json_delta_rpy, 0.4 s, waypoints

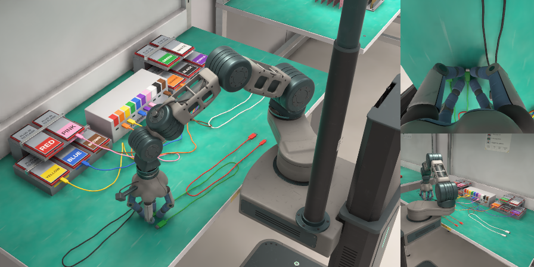R 355 326 18, 0 0 -100, 55 -83 0, 24, tips 0 -22 158, 22 0 157, 0 21 158, -21 0 157. Base. Camera -368 1107 1201, 44 -63 -64, -82 -58 0

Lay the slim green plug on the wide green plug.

{"arm": {"position": {"x": 0.4, "y": 0.3, "z": -0.6}, "rotation": {"roll": 0.1, "pitch": 0.0, "yaw": 0.0}, "grip": 0.07, "thumb": {"thumb_x": 0.0, "thumb_y": 6.0, "thumb_z": 0.0}, "index": {"index_x": -5.0, "index_y": 0.0, "index_z": 0.0}, "middle": {"middle_x": 0.0, "middle_y": -5.0, "middle_z": 0.0}, "ring": {"ring_x": 5.0, "ring_y": 0.0, "ring_z": 0.0}}, "base": {"forward": 0.2, "left": 0.0, "turn_left": 0.0}}
